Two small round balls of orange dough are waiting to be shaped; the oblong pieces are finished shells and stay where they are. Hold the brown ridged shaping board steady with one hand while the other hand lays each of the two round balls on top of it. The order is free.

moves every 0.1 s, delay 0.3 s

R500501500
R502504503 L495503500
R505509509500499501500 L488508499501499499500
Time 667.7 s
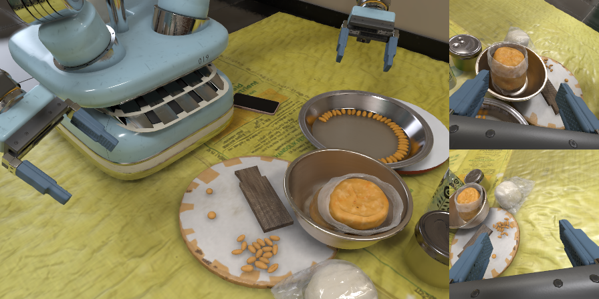C540 R453590345575560473457514411094e391488401 L577594434474549417404491525094e549507515

R510517516499498501500 L479515498503498499500
R515525522499497501493 L470521498505496499500
R518530527499495502500 L464525498507495499500
R520533529498494503489 L461527497508495498500
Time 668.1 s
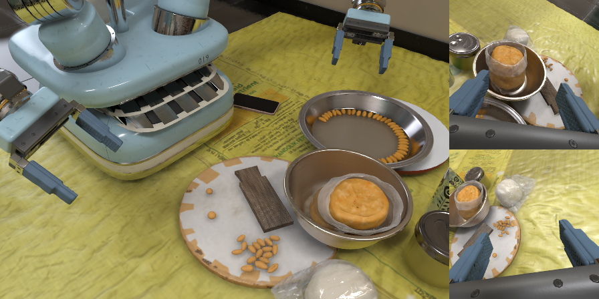C540 R455593349575561474458513410094e391489399 L573597434475551418403491524094e549506515

R520534529498494504500 L460529496509494497500
R520534529498494504489 L460530497509494497500
R520535530498493504500 L460530497510494498500
R521535529498493504489 L460531497510493499500e498502470
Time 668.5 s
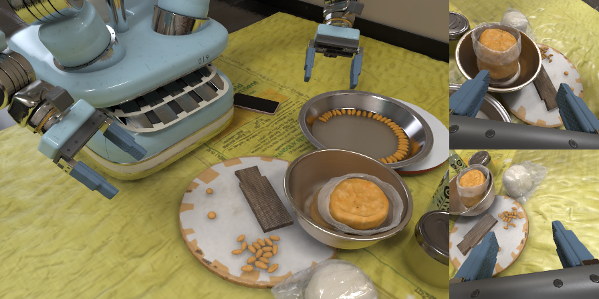C540 R465608362574564479465509407070e396496389 L555610432485562423401492513094e548505514

R520536527498493504500 L460532497510493498500
R520537526498493504489 L463533497511493497500
R520537525498493503500 L465534496511493497500
R521537525498494503496 L466535496510493497500e472510430
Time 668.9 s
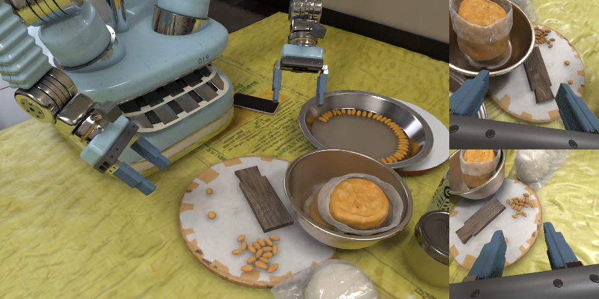C540 R473622372572567484474505404054e407506378 L539622431492571430400493504094e547507502

R520538523499494503500 L468537496509494497500e462514426
R520539521499494503500 L470538495508494498500e451520425
R519539517499496503500 L474538493507495498500e448525432
R517536513499497502500 L480537492506496498500e445528442
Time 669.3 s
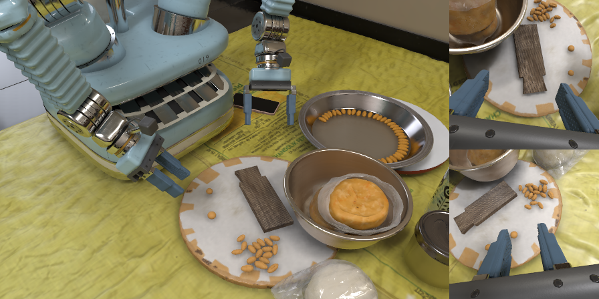C540 R482640384570570490484502401038e424521370 L523639429502582443400497493094e536511473

R514530508499498502500 L486532493504497499500e453527457
R509522503499499501500 L493523495e472521475
R505512501 L498513497
L499506498
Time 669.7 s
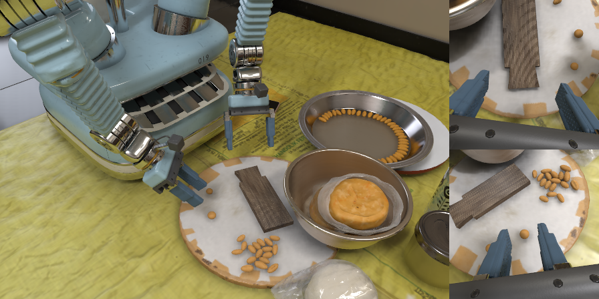C540 R489653389569572492488500401038e437536368 L516652426506586449401499488094e514523448

hold
R500500500
L500500500500500499495
R503505500 L501505499
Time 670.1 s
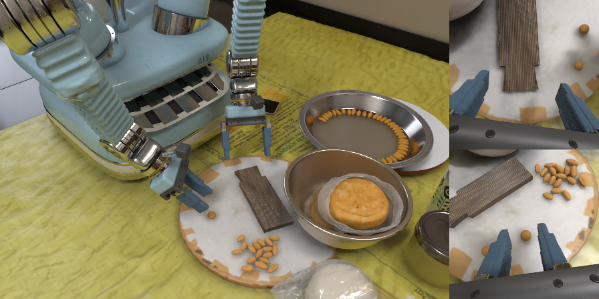C540 R490656389569572492488500401038e439539368 L515655425506586449401499487094e512527445

R506513500 L501514497500500500491
R508520500 L502521495e497520491
R510523500 L502523494e494523490
R509521500500499500500 L502521495e493522491
R506515500 L501515496e495514494
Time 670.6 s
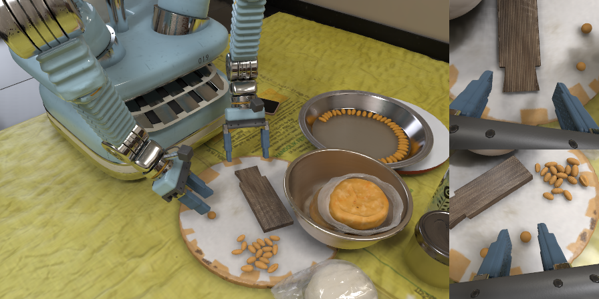C540 R492659389569572492488500401038e442544368 L516659424507586449401500487085e511531442

R503508500 L500509497e498508497
Le499504499
R500501500
L500500500500500499473
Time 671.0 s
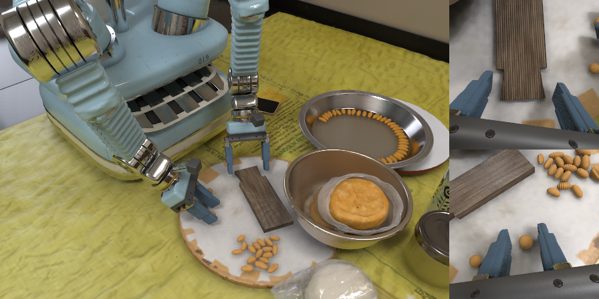C540 R495667389569572493489500401038e444550368 L516667422506586449401500487085e509538439

hold
hold
hold
hold
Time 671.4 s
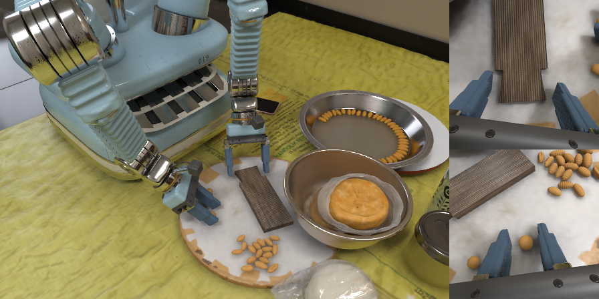C540 R495667389569572493489500401038e444550368 L516667422507586449401501487074e508539439

hold
R500501500500500500479 L500501500500500500493
L500501500500500500504
hold
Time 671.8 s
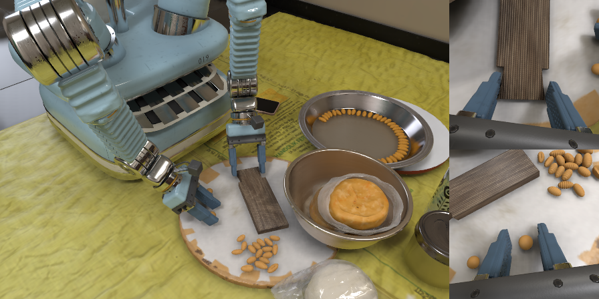C540 R495667389569572493489500401037e444550368 L516667422507586449401501487064e508539439

hold
R500499500
R502493500
R506486500
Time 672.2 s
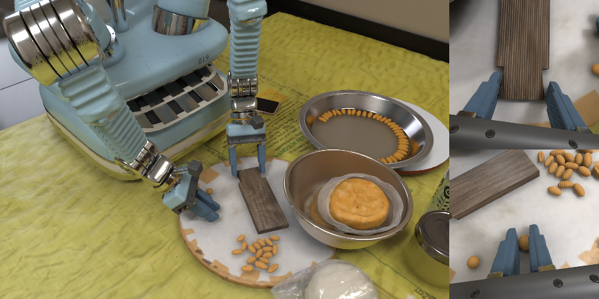C540 R495667389569572493489500401018e444550368 L516667422507586449401500487064e508539439

R515480502500498499500
R526478504500496499500
R538482504500493499500e509484508
R545489505500492498500
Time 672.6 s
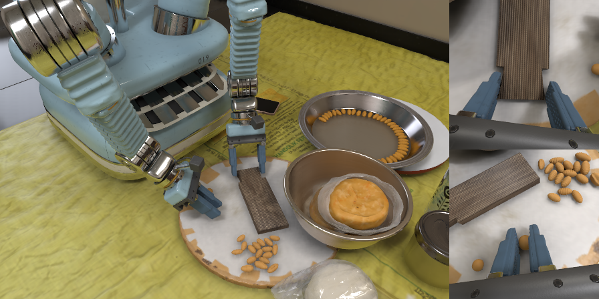C540 R500661389569572494491500400018e445545369 L516667422507586449401500487064e508539439

R546498506500492498500
R543506506500493498500
R534513504
R523516503499498499500
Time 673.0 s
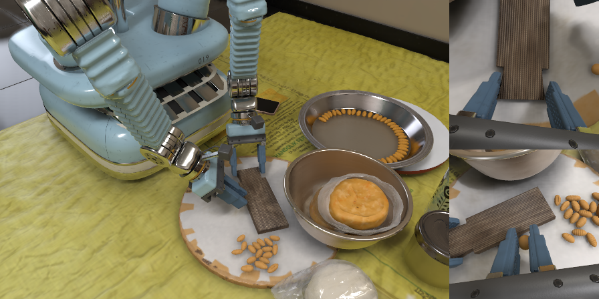C540 R518657391571570502502500400018e451542373 L516667422507586449401500487064e508539439

R512514502
R504511500
R501506499
hold
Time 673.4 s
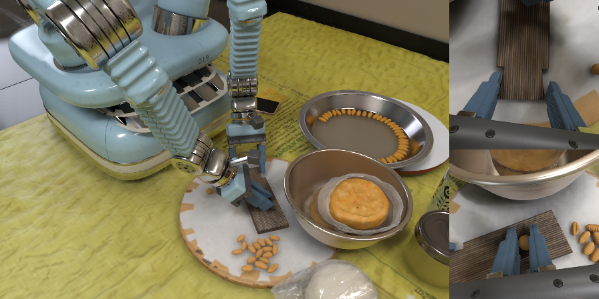C540 R527663393572570504505500400018e457549375 L516667422507586449401501487064e508539439

R500501500
hold
hold
R500500500500500500511
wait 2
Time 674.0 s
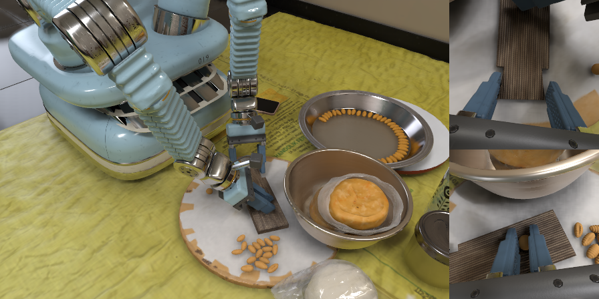C540 R527664392572570504505500400018e457550375 L516667422507586449401500487064e508539439

hold
hold
R498497500
R494492501
R487486503
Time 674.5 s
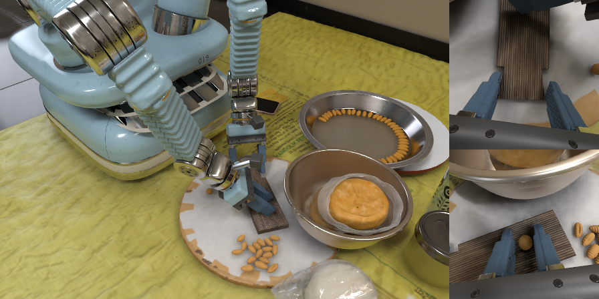C540 R527664392572570504505500400029e457550375 L516667422507586449401501487064e508539439

R480481506500500501503
R471482511e489476498
R465485516500500502504e488479498
R461490519500500503500
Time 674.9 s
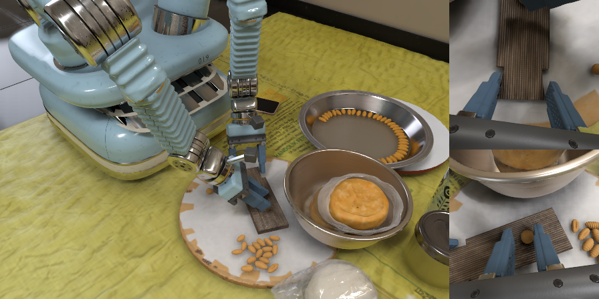C540 R522658394571570504505500400030e455544375 L516667422507586449401501487064e508539439

R459494521
R462499521500500502500
R465504519
R473507515e497510495
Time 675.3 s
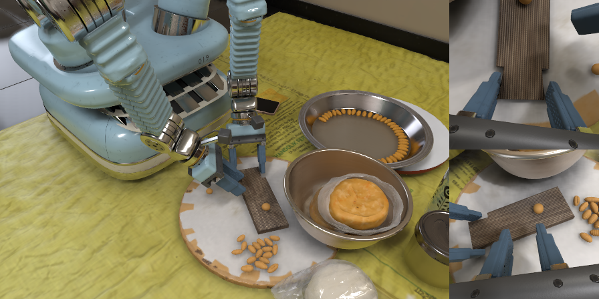C540 R504653402569572503505500400034e451537375 L516667422507586449401501487064e508539439

R483509510e496513494
R492507505
R497504502
hold
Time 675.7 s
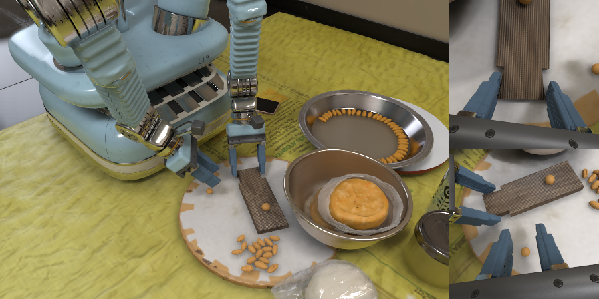C540 R494656408568573503505500400034e450540373 L516667422507586449401501487064e508539439

hold
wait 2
R500509500500499501500
R501517500
R500522501
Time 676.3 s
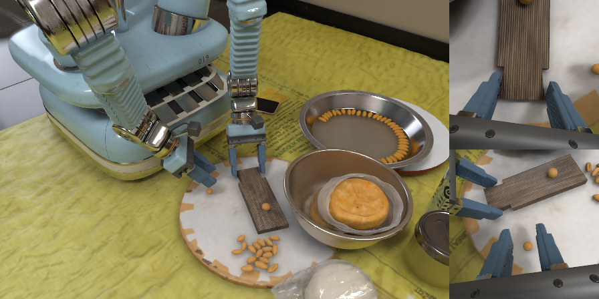C540 R493656408568573503505500400034e450541372 L516667422507586449401501487064e508539439

R500522501
R500518500
R500512500
R500506500
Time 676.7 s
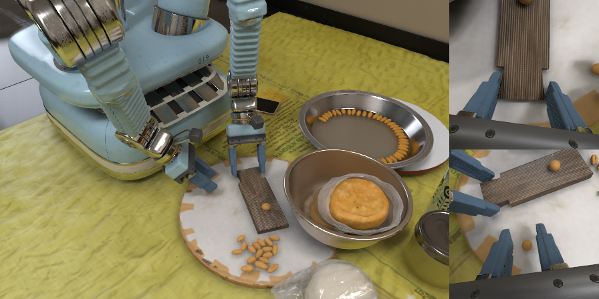C540 R493664409568574504506500400034e452549372 L516667422507586449401501487064e508539439

hold
hold
R500501500500500500481
hold
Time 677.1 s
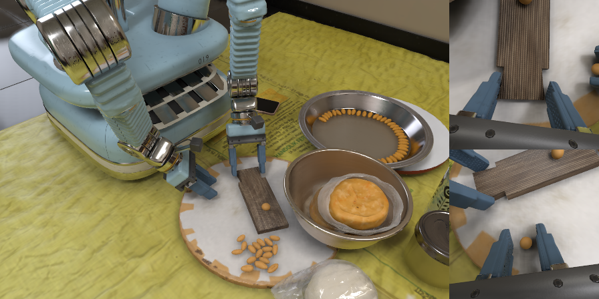C540 R494667408568574504506500400034e452552372 L516667422507586449401501487064e508539439

hold
hold
hold
hold
